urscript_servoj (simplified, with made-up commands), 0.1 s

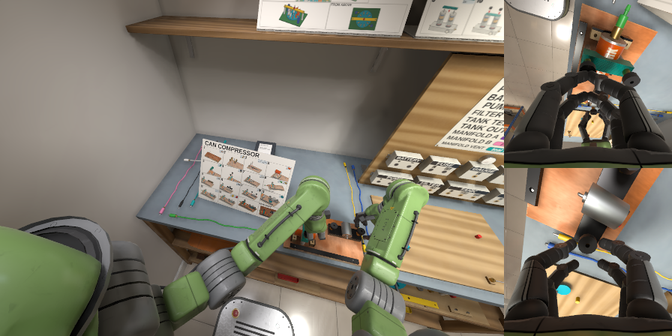R joints 22 2 42 69 119 149 71, 491 -362 73, -1 0 -100, 90 44 -1, 32, tips 18 -24 147, 18 24 147, -18 23 146, -18 -23 146. L joints -42 -10 65 64 59 -135 -72, 406 -141 142, 7 -25 -97, 97 23 1, 0, tips 18 4 145, 18 -5 146, -18 -5 146, -18 5 146. Torso joints 775. Base. Camera 107 17 761, 65 15 -74, 23 -97 0
right: servoj([0.3785, 0.0352, 0.7364, 1.2004, 2.0682, 2.6059, 1.2313])
right: rq_move(190)
right: set_thumb([0.018, -0.024, 0.147])
right: set_index([0.018, 0.024, 0.147])
right: set_middle([-0.018, 0.023, 0.146])
right: set_ring([-0.018, -0.023, 0.146])
left: servoj([-0.7283, -0.1765, 1.1368, 1.1150, 1.0214, -2.3490, -1.2519])
left: rq_move(255)
left: set_thumb([0.018, 0.004, 0.145])
left: set_index([0.018, -0.005, 0.146])
left: set_middle([-0.018, -0.005, 0.146])
left: set_ring([-0.018, 0.005, 0.146])
set_torso([0.775])
set_base([0.000, 0.000, 0.0000])

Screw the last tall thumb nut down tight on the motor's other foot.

right: servoj([0.3626, 0.0143, 0.8066, 1.1294, 2.1260, 2.5406, 0.7958])
right: set_thumb([0.018, -0.025, 0.146])
right: set_middle([-0.018, 0.024, 0.147])
left: servoj([-0.7237, -0.1795, 1.1098, 1.1230, 1.0111, -2.3205, -1.2735])
left: set_thumb([0.018, -0.013, 0.137])
left: set_index([0.018, 0.022, 0.131])
left: set_middle([-0.018, 0.019, 0.132])
left: set_ring([-0.018, -0.019, 0.132])
set_base([0.000, 0.000, -0.0001])
